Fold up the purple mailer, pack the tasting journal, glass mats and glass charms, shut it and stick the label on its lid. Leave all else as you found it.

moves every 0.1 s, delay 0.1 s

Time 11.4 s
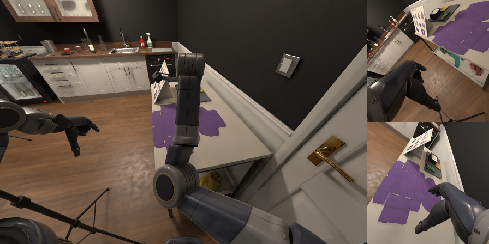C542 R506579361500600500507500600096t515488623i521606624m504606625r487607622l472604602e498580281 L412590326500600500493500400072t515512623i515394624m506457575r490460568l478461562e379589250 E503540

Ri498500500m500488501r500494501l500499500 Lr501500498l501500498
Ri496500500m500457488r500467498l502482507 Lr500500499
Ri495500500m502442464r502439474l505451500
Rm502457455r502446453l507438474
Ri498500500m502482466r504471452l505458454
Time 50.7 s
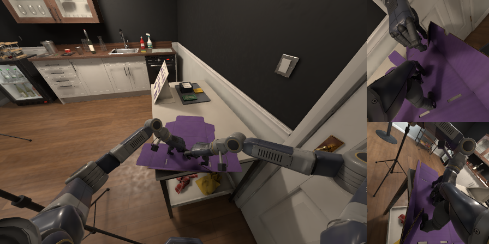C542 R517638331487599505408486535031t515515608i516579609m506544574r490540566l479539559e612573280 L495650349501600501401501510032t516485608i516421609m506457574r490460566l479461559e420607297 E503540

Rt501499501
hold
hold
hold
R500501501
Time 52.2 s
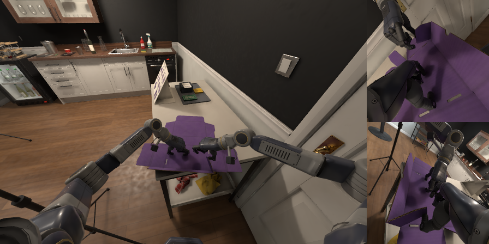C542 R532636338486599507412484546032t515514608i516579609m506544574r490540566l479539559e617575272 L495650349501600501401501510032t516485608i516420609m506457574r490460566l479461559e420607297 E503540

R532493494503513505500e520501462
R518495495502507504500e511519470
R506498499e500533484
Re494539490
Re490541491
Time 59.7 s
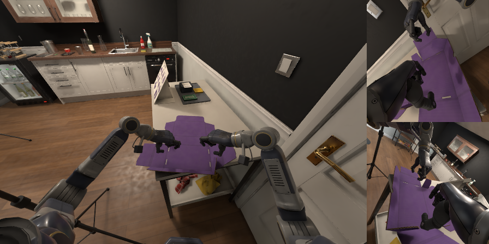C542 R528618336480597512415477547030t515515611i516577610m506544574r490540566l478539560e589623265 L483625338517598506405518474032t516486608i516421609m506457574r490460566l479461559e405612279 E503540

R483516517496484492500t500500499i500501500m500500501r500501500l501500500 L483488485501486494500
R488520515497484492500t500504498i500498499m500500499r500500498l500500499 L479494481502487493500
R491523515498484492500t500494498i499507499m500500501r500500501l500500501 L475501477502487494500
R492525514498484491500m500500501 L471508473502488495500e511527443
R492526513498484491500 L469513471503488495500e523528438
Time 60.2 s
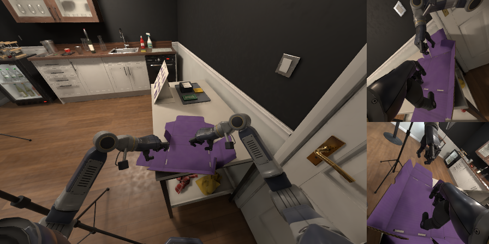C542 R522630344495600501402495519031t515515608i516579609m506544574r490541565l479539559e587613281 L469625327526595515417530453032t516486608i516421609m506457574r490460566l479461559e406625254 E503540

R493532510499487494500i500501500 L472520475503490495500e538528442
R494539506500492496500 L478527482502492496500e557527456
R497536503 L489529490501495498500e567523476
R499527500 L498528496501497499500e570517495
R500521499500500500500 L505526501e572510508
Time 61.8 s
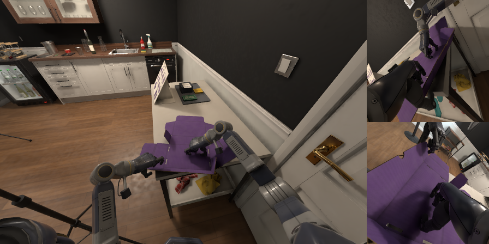C542 R520650348500600501400500509032t516514608i516579608m506544574r490541566l479539559e581614284 L470643326530593523426538445032t516486608i516421609m506457574r490460566l479461559e452640237 E503540

hold
L500500501
hold
Rt499500502 L500498504499500500500
L500495509498502501500
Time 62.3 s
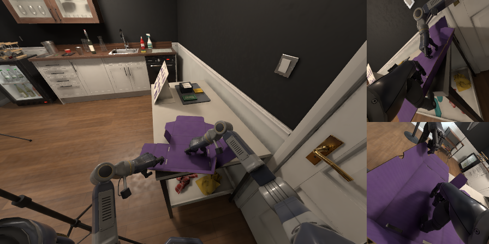C542 R520650348499600501400499509032t516514608i516579609m506544574r490541566l479539559e581614284 L470643326530593523426538445032t516486608i516421609m506457574r490460566l479461559e448640237 E503540

Rt499500503 L500492512498503502500
L500491514499503502500
L503491517499504502500
Rt499501502i499502502 L508490523497508505500
L515489526496511507500e462474556
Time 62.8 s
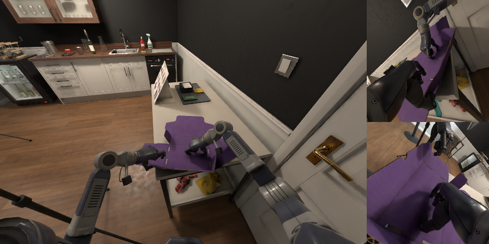C542 R520650349500600501400500509032t515514608i516578609m506544574r490541566l479539559e581614284 L472638336525596514417528452033t516486609i516421609m506457574r490460566l479461559e416632251 E503540

L522491525496512507500
Rt499502503 L527494518496512508500
Ri499503503 L530496511497512508500t499499499
L532498504498512505500
L531500497499512503500t499499499
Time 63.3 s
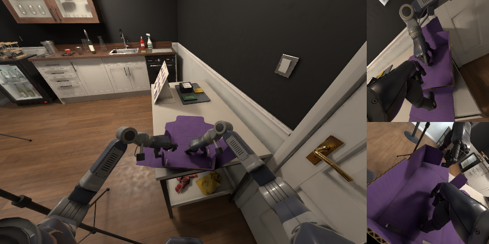C542 R520650348500600501400500509032t516514608i516579609m506544574r490541566l479539559e581614284 L486635342515599504406515469032t516486608i516421609m506457574r490460566l479461559e411619278 E503540

Ri499503502 L529503490500511501500t499499500
L527505484501509500500
L522506483500506499500e505503500
Ri499503502 L514505487
Ri499503502 L508504492
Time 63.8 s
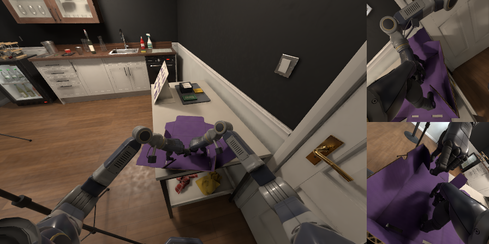C542 R520650348500600501400500509032t516514608i516579609m506544574r490541566l479539559e581614284 L498638334514599502403514483032t515485608i516421609m506457574r490460566l479461559e414619281 E503540

L504502496500500500500t501500500
L495499505500499500500
Rt500502502i499504502 L482496518500497500500
L471495524500493500500
L464496519500488499500
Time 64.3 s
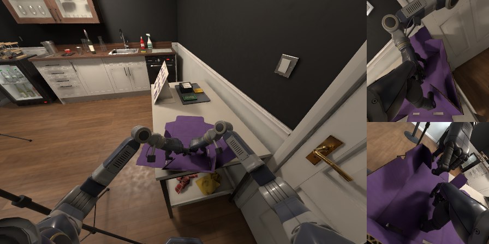C542 R520650348500600500400500509032t516515608i516579609m506544574r490541566l479539559e581614284 L492637339514599503404514478032t515485608i516421609m506457574r490460566l479461559e413618281 E503540

L461495511501485497500
L464491501502486495500e489511470
L469483496503488494500t500506507i500495507
L474471494503489495500
L475472492503490495500
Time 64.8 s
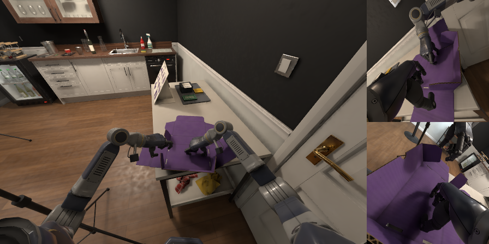C542 R520649348500600501400500509032t516515608i516579609m506544574r490541566l479539559e582614284 L475628341521597511414524456038t515490614i515416615m506457574r490460566l479461559e408622268 E503540

Rt499501502 L472489489505490492500
L469504487507490490500
L467510487508490489500
L467513487508490489500
L468514486508490490500
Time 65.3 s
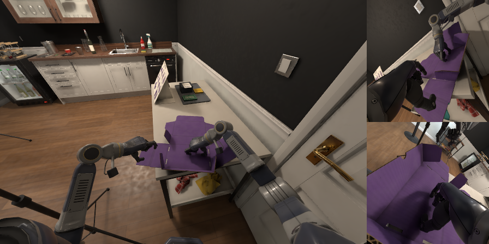C542 R520650348500600501400500509032t516514608i516579609m506544574r490541566l479539559e582614284 L458628335535589529430546445040t515491615i515416616m506457574r490460566l479461559e422635244 E503540

L473517489508491491500
L481523494505493493500e553509493
L489530499502496496500e539504500
L496535503e523501501
L499533507
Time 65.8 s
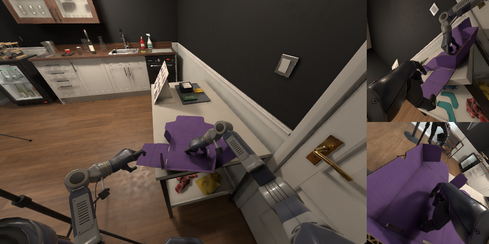C542 R520650348500600501400500509032t515514608i516579609m506544574r490541566l479539559e581614284 L449642333541581541443558442040t515491615i515416616m506457574r490460566l479461559e447640238 E503540

L501525512
Rt499502502 L502516517
L503509521
Ri498504503 L504496518
L503477510
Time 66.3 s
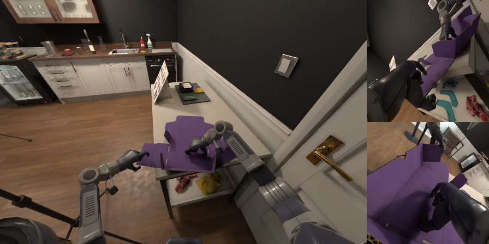C542 R520650348500600501400500509032t515514608i516579609m506544574r490541566l479539559e581614284 L450647341541582540442557442040t515491615i515416616m506457574r490460566l479461559e439639240 E503540

L504464503
L507461502
L512462503
L517464505t499499500e479495508
L522467505t499498500e479494510
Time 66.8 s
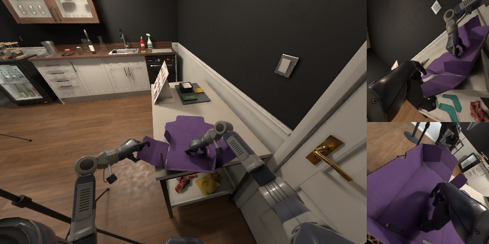C542 R520650348499600501400499509032t515514608i516579609m506544574r490541566l479539559e581614284 L457625343541582540442557442041t515492615i515416616m506457574r490460566l479461559e429637244 E503540

L527471504
L531475503t500498500
L534479503
L537483501501500500500
L539489500
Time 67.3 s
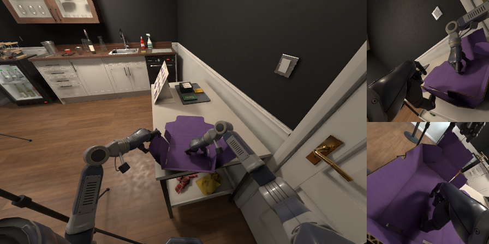C542 R520650348499600501400499509032t515514608i516579609m506544574r490541566l479539559e581614284 L473614344541582541442557442040t514491615i515416616m506457574r490460566l479461559e423635251 E503540

L540494499t501499500
L540499498
L539505498e508502506
Rt500502502 L539511498e510503503
L531511499
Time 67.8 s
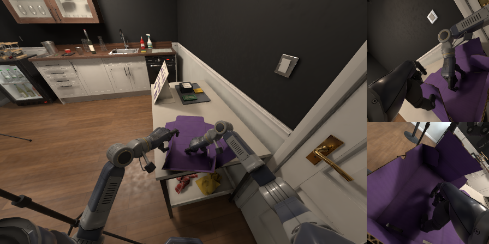C542 R520649348499600501400499509032t515514608i516579609m506544574r490541566l479539559e581614284 L496615342540582541442558442039t514490615i515416616m506457574r490460566l479461559e427635255 E503540

L516506499t502499500
hold
hold
L500501501t503500500
hold
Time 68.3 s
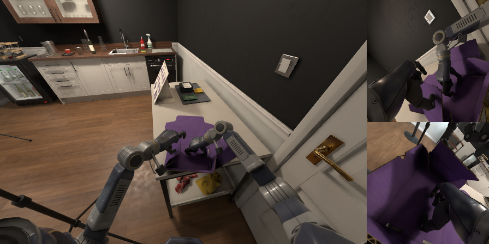C542 R520649348499600501400499509032t516514608i516579609m506544574r490541566l479539559e581614284 L498616342541582541442558442039t515490615i515416616m506457574r490460566l479461559e428636255 E503540

L491498501
L472492503
R500513499 L456490504t501501500
Ri499504503 L449494502
R500514499 L450502500
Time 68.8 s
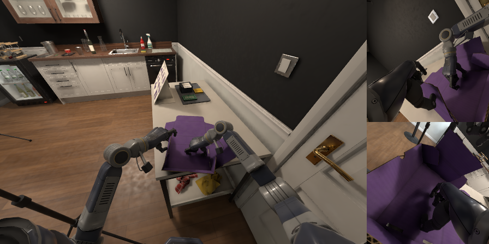C542 R520649348499600501400499509032t516515608i516579609m506544574r490541566l479539559e582614284 L479613343541581541442558442039t516490615i515416616m506457574r490460566l479461559e425635253 E503540

L452511499t500501500
R500515499 L456516494t499500500e506503480
L464517484
R500515499499500499500 L479512477498501501500t499500500
R500516499 L501501476496504504500
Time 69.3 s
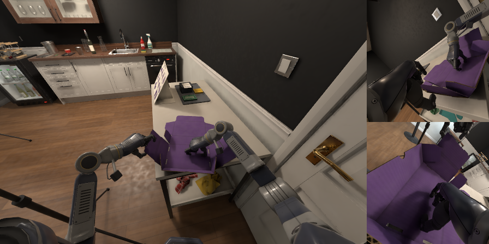C542 R520650349499600501400499509032t516515608i516580609m506544574r490541566l479539559e582615284 L461619336541581541442558443039t515490615i515416616m506457574r490460566l479461559e432638242 E503540

L520491483494507506500
L534486494492510508500
L535487510493511509500t501493492i501508492
R499517499 L527492529498511509500t501488491i501512491
L519497544501511507500t501489493i501511494
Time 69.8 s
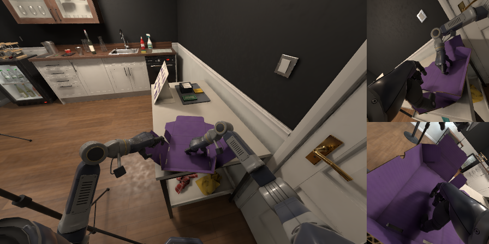C542 R520650349499600501400499509032t516515608i516580609m506544574r490541566l479539559e581615284 L475614336533590526425542450029t516484609i516424609m506457574r490460566l479461559e413629259 E503540

L514500550502511506500t501492497i501508498
R500518499 L510502552503510506500t501498499e490469549
L505502552503510506500t500499500i500504500
L501503553503510506500
R499519499 L498504553503510506500t500497500
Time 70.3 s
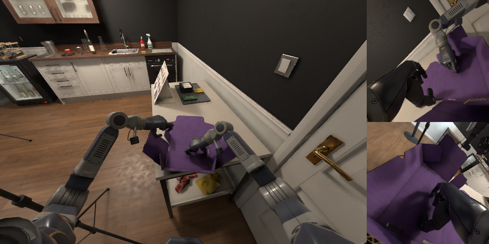C542 R520650349499600501400499509032t516515608i516580609m506544574r490541566l479539559e582615284 L480614363527593524411534468018t516477606i517433608m506457574r490460566l479461559e410611287 E503540

L496508549503510507500t501496500i500501500
Rt499502502 L495515541503510506500t500499499i500502499
R500520499i498504504 L494523532503509505500t500496499i501506498m500500498r500499498l500500499
L493531524503508505500t500501500i500501500m500500501r500499500l500500501
L494528516502506505500t500496499i500503499m500500499r500500499l500500499
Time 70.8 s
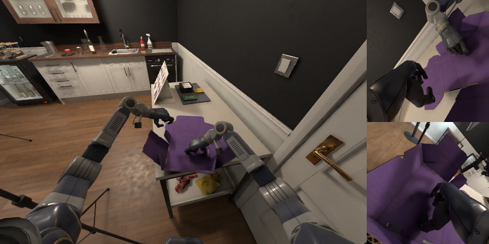C542 R520650349499600501400499509032t516515607i516580609m506544574r490541566l479539559e581615284 L478625383521595524404524488012t517473606i518436607m506457573r490459565l478461559e418600301 E503540

L497515508t500500501i499497501m500500501r500500501l500500501
hold
Lr500500501
Li500499500
hold
L500502502
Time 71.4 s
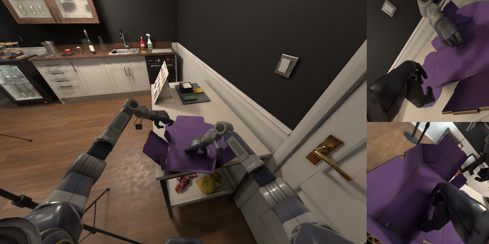C542 R520650349499600501400499509032t516515607i516580609m506544574r490541566l479539559e581615284 L478626384519595524403522489013t517473607i517433608m506457574r490460566l478461560e419600302 E503540

L500503503
hold
hold
hold
L499508502e498500498
L499516502
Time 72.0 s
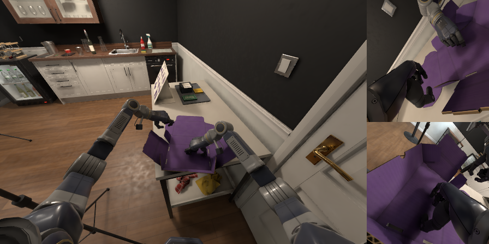C542 R520650349499600501400499509032t516515607i516580609m506544574r490541566l479539559e581615284 L478627384519595525403523489013t517473607i517433608m506457574r490460566l478461560e419600302 E503540

L500519501
L501519501
L500519501
L499517501t501496500i501504500
Ri498504505 L500510501t501495500
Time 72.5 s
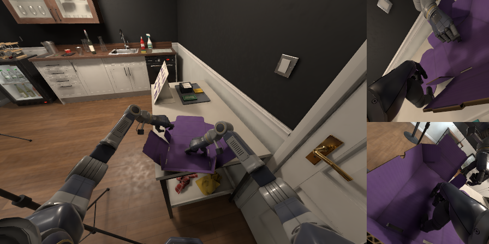C542 R520650349499600501400499509032t516515607i516580609m506544574r490541566l479539559e581615284 L477637384519595524403523489012t517472607i518434608m506457574r490460566l478461560e421604300 E503540

L501504501i500505500
L502502501500500501500i500505500
L502501502i500505500
L502500502500500501500t500498500i501505500
L502500501t500497500i501505500
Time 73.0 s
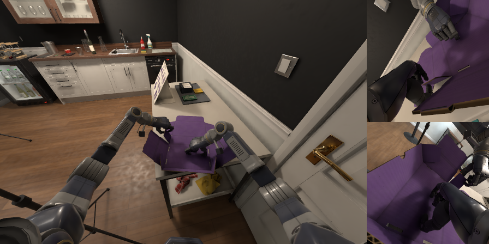C542 R520650349498600501400498509032t516514608i515579609m506544574r490541566l479539559e581615284 L478638384518595525403522489004t518467607i518441608m506457574r490460566l478461560e421604301 E503540

L502501501500500501500t500496500i501505500
Ri498504504 L502501501i500505500
L502501501499499501500t500501499i499500500
L503500500499499502500t500499498i500502498r500500499l501500499
L508497497498498508500t500494496i501505496m500500497r500500497l501500497
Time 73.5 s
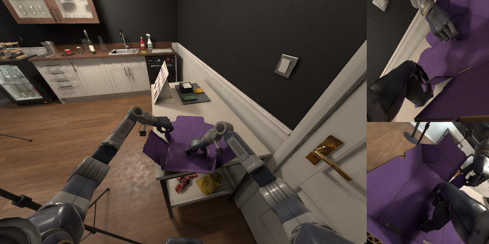C542 R520650349498600501400498509032t516514608i515579609m506544574r490541566l479539559e581615283 L479638384516596524403519488000t518466606i519447607m506457574r490460566l478461560e421603301 E503540

L512495492497496514500t501489494i502509494
Ri498505504 L513494485498493514500m500500497r500500497l501500497e493492502
L511495479499490512500t502488494i502508496m500500497r500500497l501500497e488497496
L507499475501488507500m500500497e487506489
L505502474502488502500t504488494i502508496m500500497r500500497l500500498e486514483
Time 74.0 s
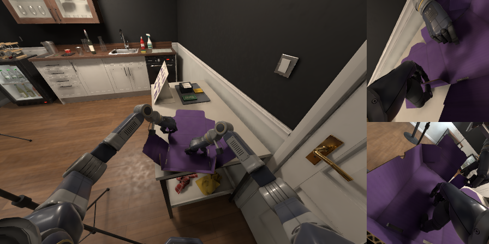C542 R520650348498600501400498509032t516515607i515580609m506544574r490541566l479539559e581615283 L484634377493597523403498476000t515464606i519449606m506456569r490460561l479461555e417601300 E503540

L504506474504488497500i502509495m500500497l500500498e487521477
L503510475505487494500t506489494m500500497r500499497l500500498
L502513477506487491500m500500497l500499498
L501515480506488489500
L501517483507488489500i502510494m500499498r500499498
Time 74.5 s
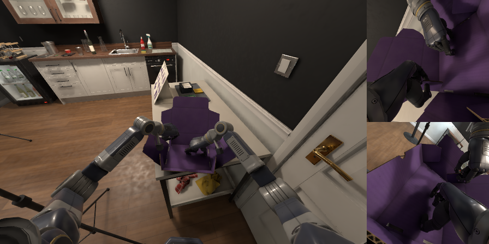C542 R520650349498600501400498509032t515515607i515580609m506544574r490541566l479539559e581615284 L486636363497594533413514453000t514463605i519448607m506456564r490459558l479460552e413615285 E503540

L502517486507489490500
L502517491503492493500t507490495r499499499l500499499
L501518496497495496500
L500520500493496498500
L498521504490497499500
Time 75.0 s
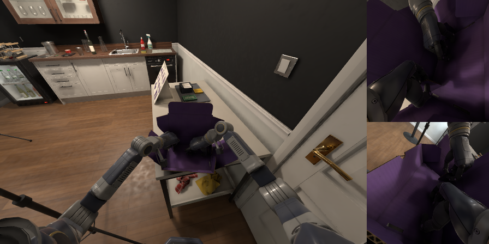C542 R520650349498600502400498509032t515515607i515580609m506544574r490541566l479539559e581615284 L488641359503593537422526443000t515463606i520449608m507454560r490458556l478459551e416626273 E503540

Ri499504504 L496521505484499500500t504489494r500499499
L495521505480499501500
L494521506478499501500
Rt500501503i499503504 L494521506478499501500
L493521506484499501500
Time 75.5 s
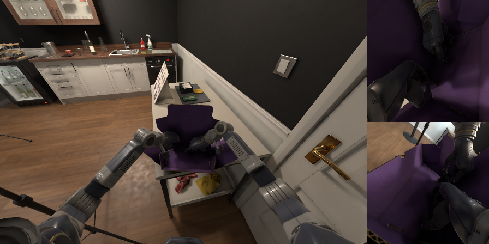C541 R520650350498600502400497510031t515516607i515581609m506544574r490541566l479539559e581615285 L489641358501599514422510439000t514464606i520450607m507455557r490457556l478459551e416617287 E503540

Rt501500503 Le499497503
hold
Ri499502503
R499517500
R499498499t501499502i499502503
